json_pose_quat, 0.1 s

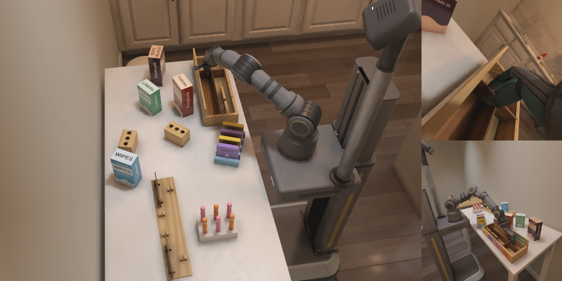R 327 -528 47, -2 -4 -100, 6 -100 4, 8, tips 14 29 104, 18 50 105, 7 50 105. Base. Camera 542 996 1373, -10 -64 -76, -99 15 1
{"arm": {"position": [0.327, -0.528, 0.047], "rotation": [0.020, 0.999, 0.031, -0.009], "gripper": 0.008, "thumb": [0.014, 0.029, 0.104], "index": [0.018, 0.050, 0.105], "middle": [0.007, 0.050, 0.105]}, "base": [0.000, 0.000, 0.000]}

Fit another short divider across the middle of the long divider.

{"arm": {"position": [0.327, -0.528, 0.048], "gripper": 0.020, "thumb": [0.013, 0.024, 0.104], "index": [0.017, 0.056, 0.105], "middle": [0.005, 0.056, 0.105]}}
